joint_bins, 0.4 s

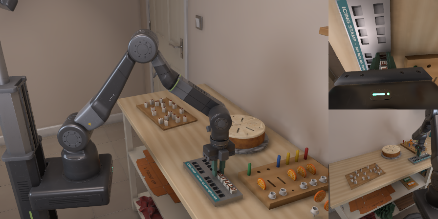R joints 6 47 79 0 53 67, 593 -122 35, 0 0 -100, 96 29 0, 19. Torso joints 466. Base. Camera 340 -1179 802, 5 91 -42, 100 -7 -4

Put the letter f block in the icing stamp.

128 125 128 128 131 128 79 128 128 128 128
